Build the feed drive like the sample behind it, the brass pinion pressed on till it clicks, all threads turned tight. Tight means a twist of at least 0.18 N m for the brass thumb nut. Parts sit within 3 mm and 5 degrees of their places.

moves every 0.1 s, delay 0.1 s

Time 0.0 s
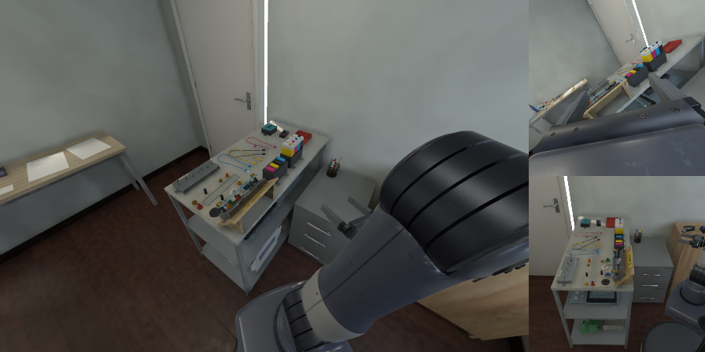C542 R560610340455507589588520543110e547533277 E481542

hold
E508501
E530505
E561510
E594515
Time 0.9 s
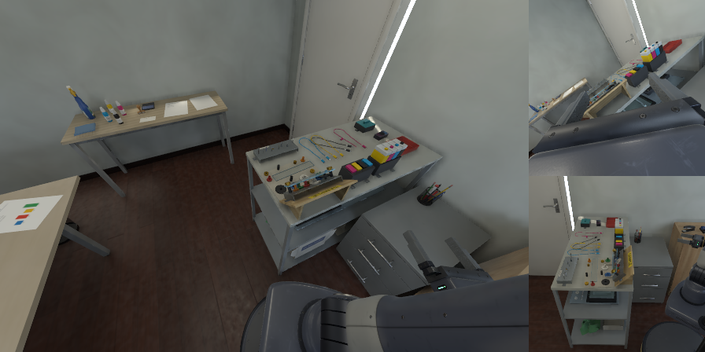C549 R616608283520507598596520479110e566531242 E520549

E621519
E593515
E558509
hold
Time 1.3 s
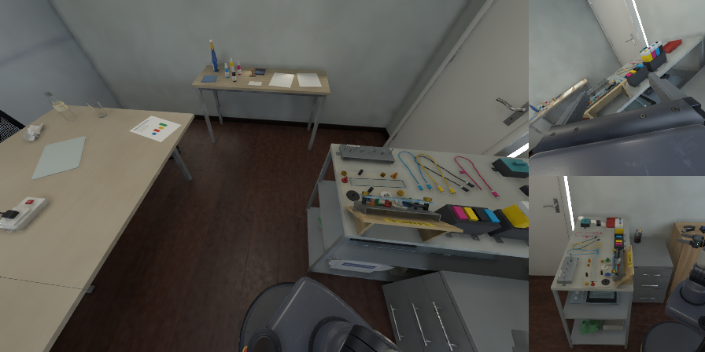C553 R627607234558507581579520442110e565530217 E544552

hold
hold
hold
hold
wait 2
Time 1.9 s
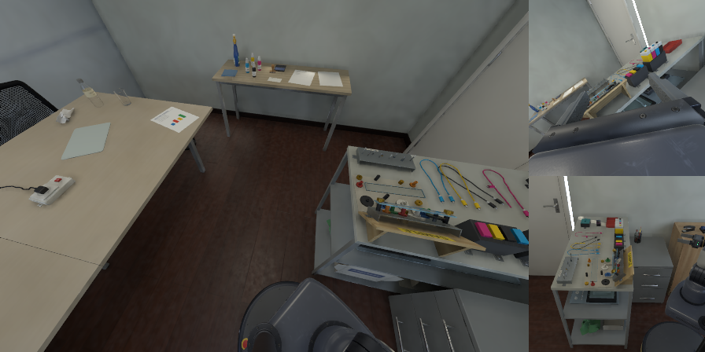C553 R626607226564507577575520436110e563530213 E548553

B500506496
B500517486
B500531475
B499543465
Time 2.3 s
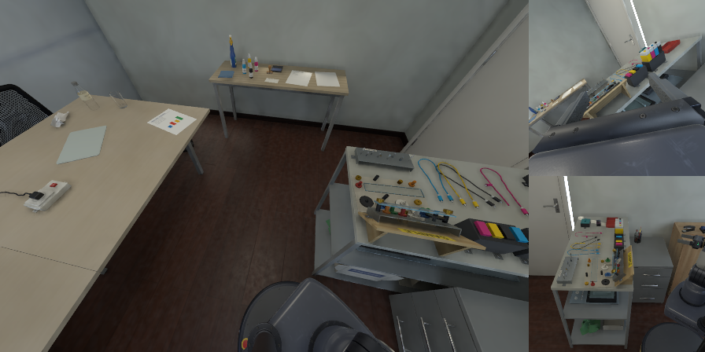C553 R626607226563507577575520437110e563530213 E548553

B500553458
B500558454
B501561451
B501558453
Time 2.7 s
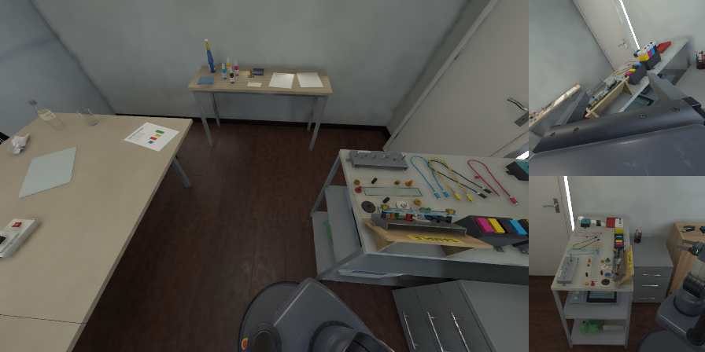C553 R626606226564507577575520437110e564530213 E548553

B500554457
B500544464
B500533472
B500520483
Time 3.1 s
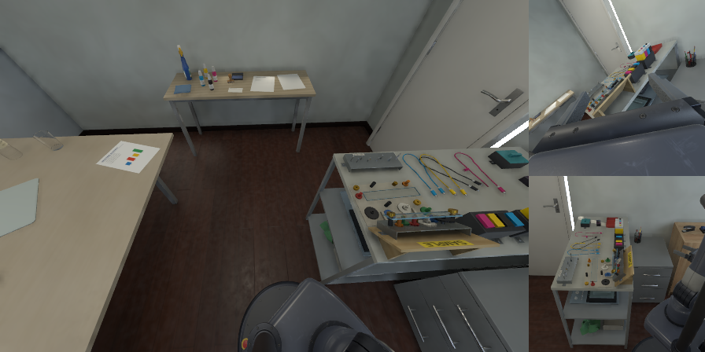C553 R627606226564507577575520436110e565530211 E548553

hold
B500505496
B501511490
B502520483
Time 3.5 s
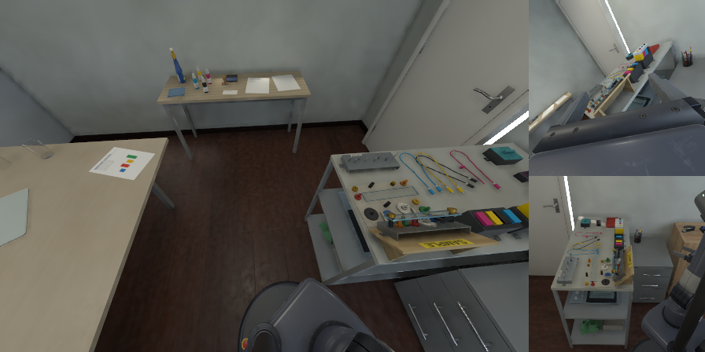C553 R626607226564507577575520436110e563530213 E548553

B502528477
B503535471
B504541465
B506547460
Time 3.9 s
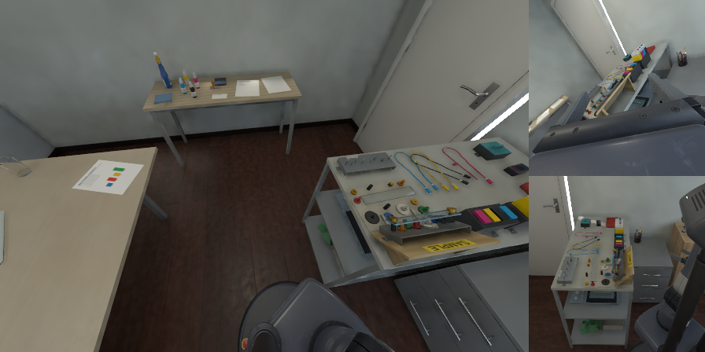C553 R626607226564507577575520437110e565530212 E548553

B506553455
B507557451
B507561447
B508564445
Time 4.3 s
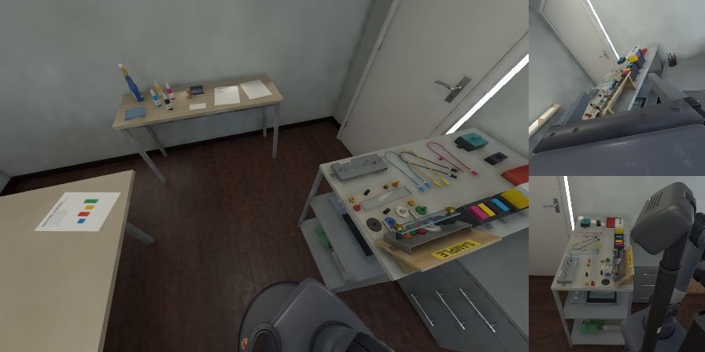C553 R626606226564507577575520437110e566530211 E548553

B509568442
B509569441
B509569440
B509569440
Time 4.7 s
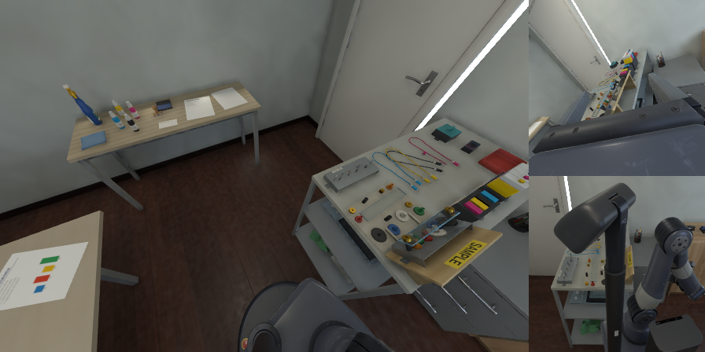C553 R626606226564507577575520436110e566530210 E548553

B509569440
B509568441
B508566444
B508563446
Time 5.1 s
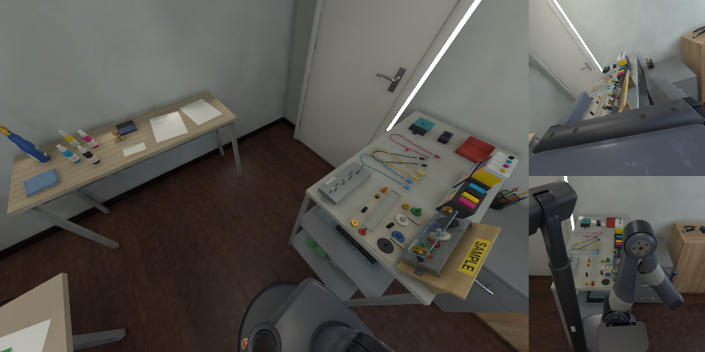C553 R626606226564507577575520436110e563530213 E548553

B507559450
B507555453
B506549458
B505543462
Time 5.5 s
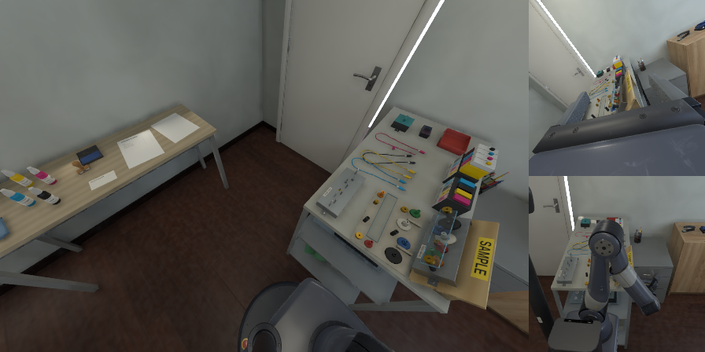C553 R626606226564507577575520436110e565530211 E548553

B503536469
B503531474
B502524480
B501516486
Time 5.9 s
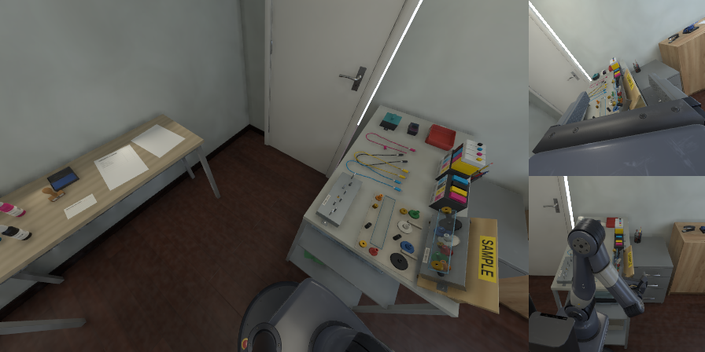C553 R626606226564507577575520436110e565530212 E548553

B501508493
hold
hold
hold
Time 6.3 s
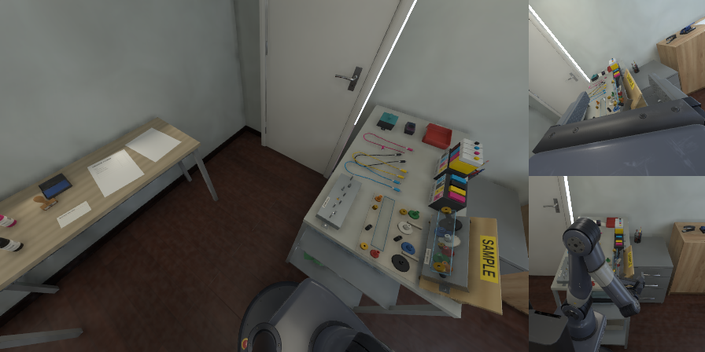C553 R626607226564507577575520436110e563530213 E548553

hold
hold
E492500
E469499
E437496
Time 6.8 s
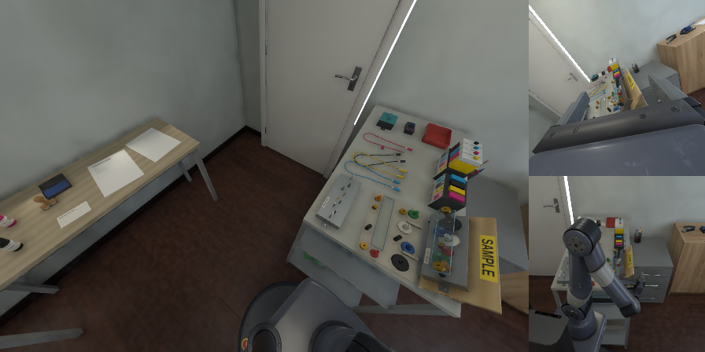C553 R626607226563507577575520437110e564530213 E548553

E404494
E381492
E373492
E382493
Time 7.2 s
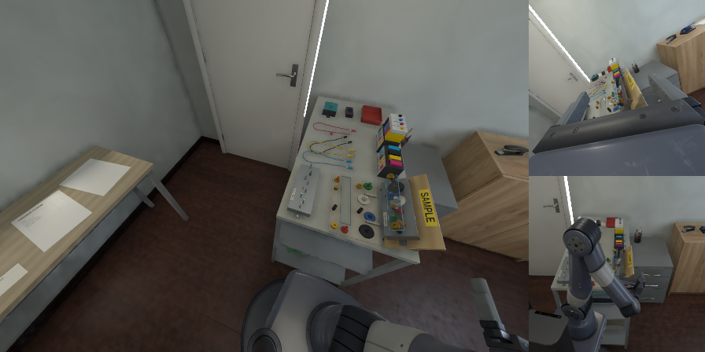C552 R619607277526507596594520473110e567530239 E523551

E406494
E441496
hold
hold
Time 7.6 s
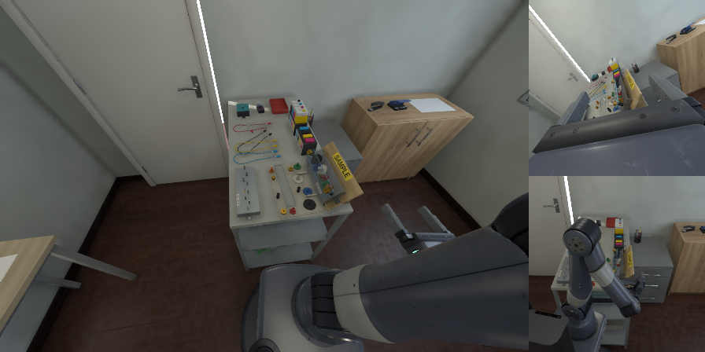C550 R595607315489507599598520509110e560531260 E502550

hold
hold
hold
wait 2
B499503497
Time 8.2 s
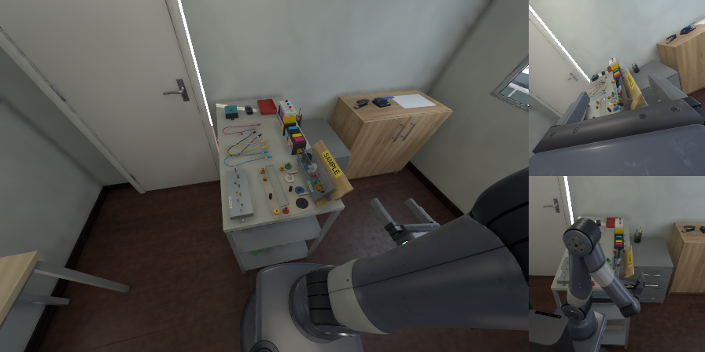C550 R592607318485507599597520513110e559531263 E500550

B497509492
B494517486
B491525480
B488531475
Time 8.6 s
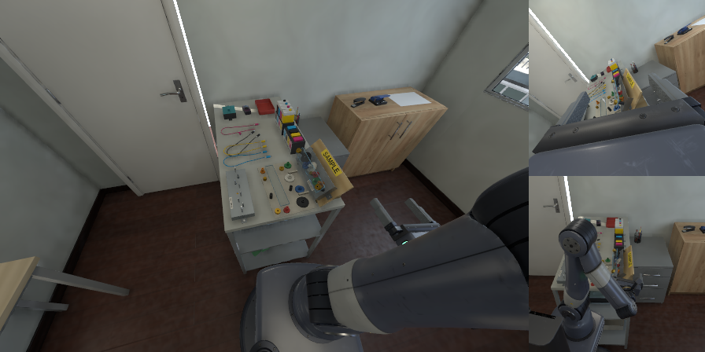C550 R592608318485507599597520513110e560531263 E500550

B486537470
B485542465
B484548460
B482553456
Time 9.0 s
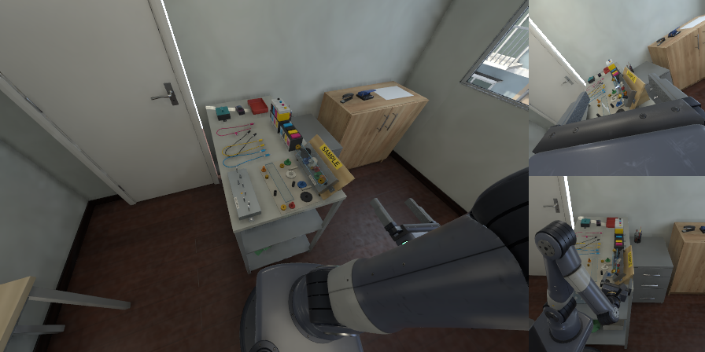C550 R592608318485507599597520513110e561531264 E500550

B481557454
B480561451
B479564448
B478567445
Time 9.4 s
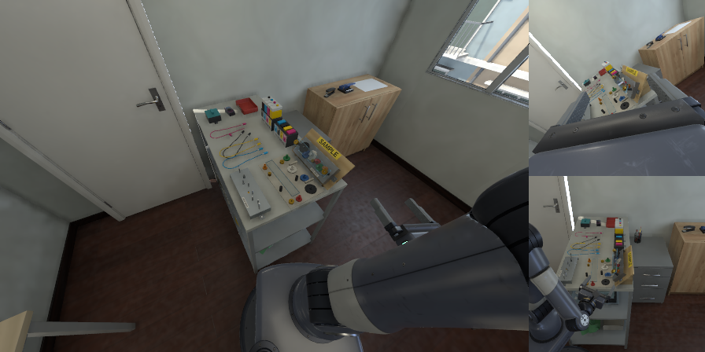C550 R592608318485507599597520513110e559531263 E500550

B478567445
R500500501 B478568444
B479566446
B479565447
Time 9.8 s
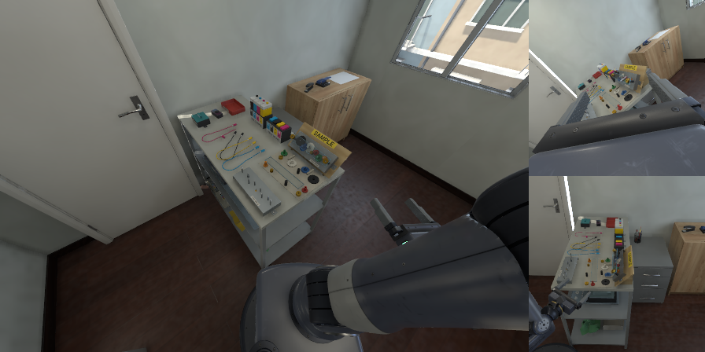C550 R592607318485507599597520513110e562531265 E500550

B479562449
B480560450
B481556454
B482552457
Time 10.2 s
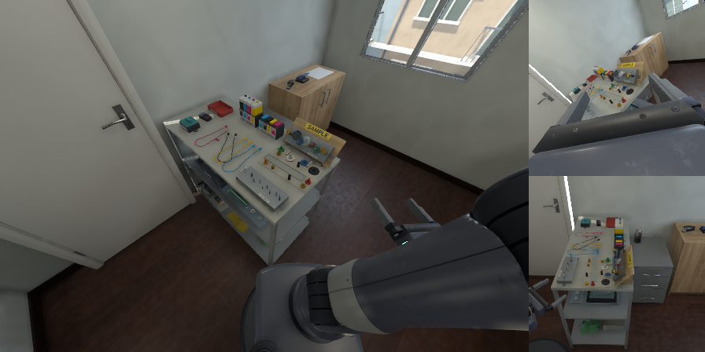C550 R592607318485507599597520513110e562531264 E500550

B484547462
B486541466
B488535471
B489529476
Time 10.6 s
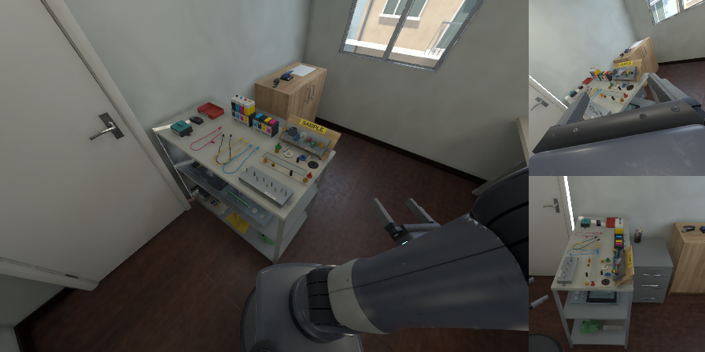C550 R592607318485507599597520513110e561531264 E500550

B492522482
B495514488
B497507494
B500504497
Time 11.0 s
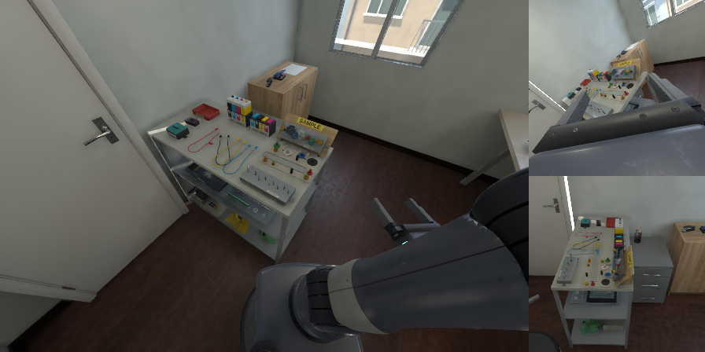C550 R592607318485507599597520513110e560531263 E500550

B502509494
B504518487
B506527479
B508536472
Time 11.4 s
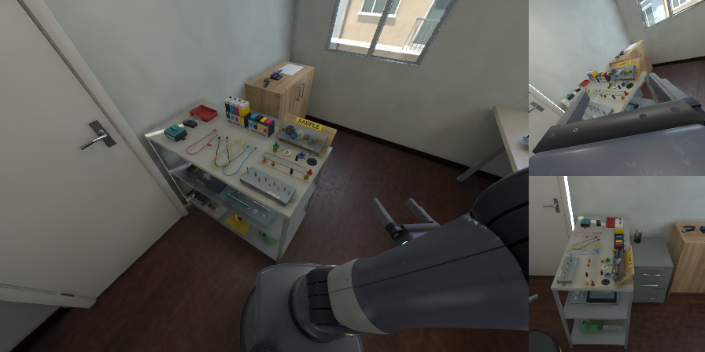C550 R592607318485507599597520513110e560531263 E500550

B509543467
B511550462
B513555457
B515560453
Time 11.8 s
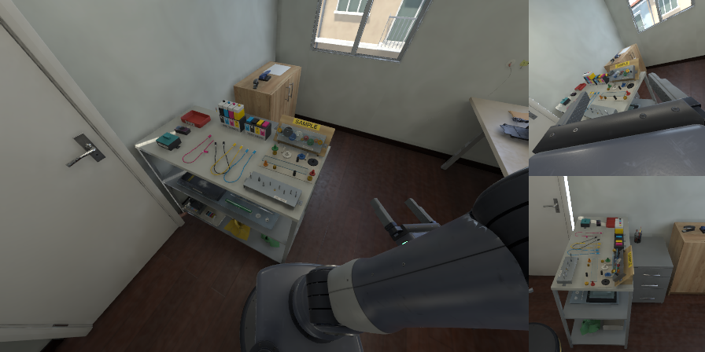C550 R592607318485507599597520513110e562531263 E500550

B515562452
B516566449
B517567448
B517566448
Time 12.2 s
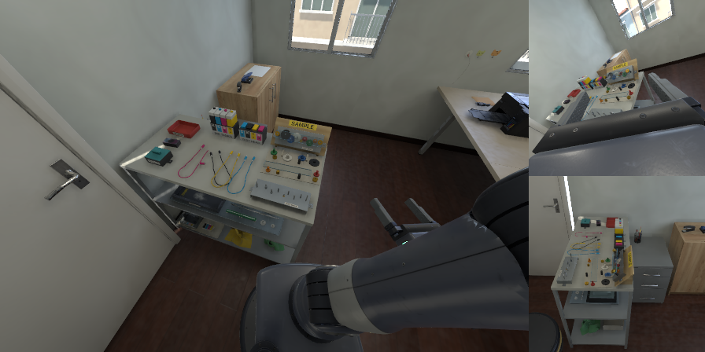C550 R592607318485507599597520513110e559531263 E500550

B516565449
B515563451
B514561453
B513555458
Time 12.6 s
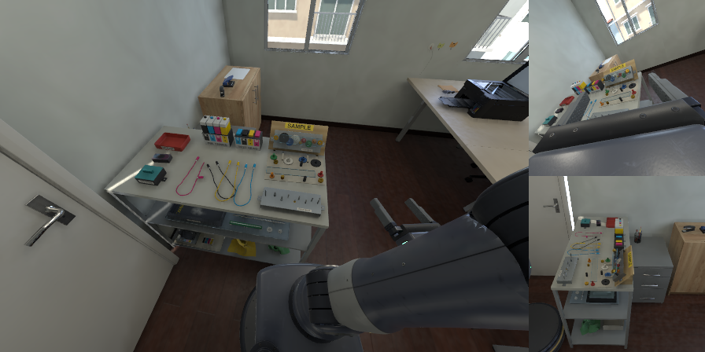C550 R592607318485507599597520513110e560531263 E500550

B512549462
B510543467
B508534473
B506527479
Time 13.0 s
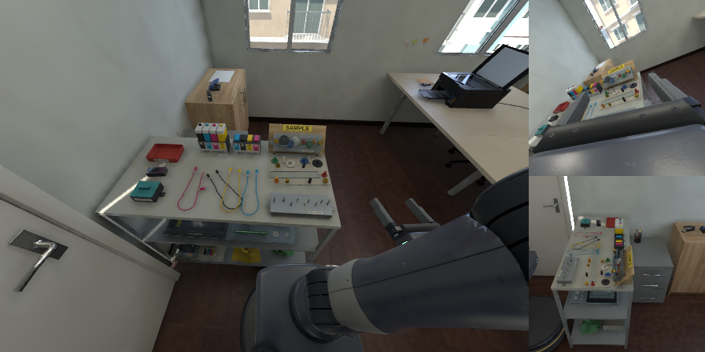C550 R592607318485507599597520513110e561531262 E500550

B504518486
B501509493
hold
hold
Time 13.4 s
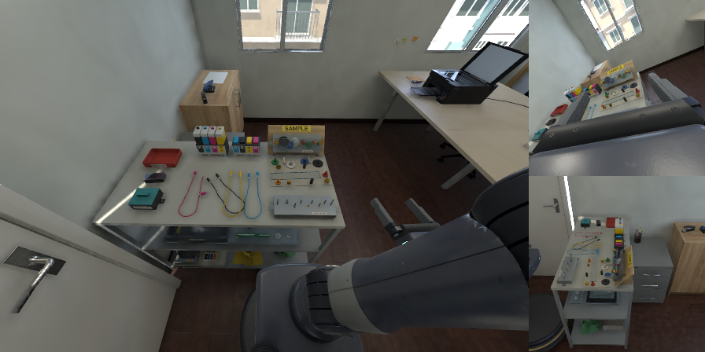C550 R592607318485507599597520513110e559531263 E500550

hold
hold
hold
hold
R497501502499498499500
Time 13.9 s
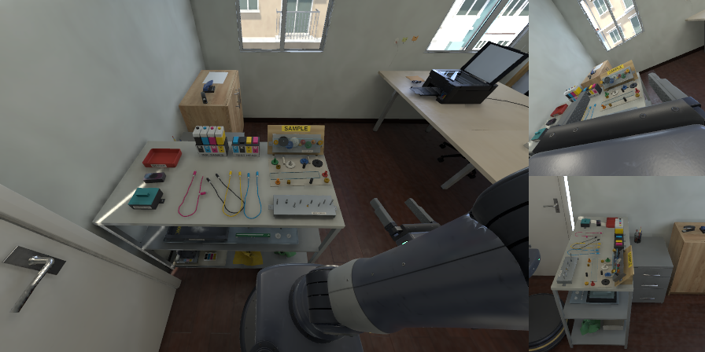C550 R592607318485507599597520513110e559531263 E500550

R493502504498496496500
R489504507497493494500
R485506509496491491500
R482508510495488489500
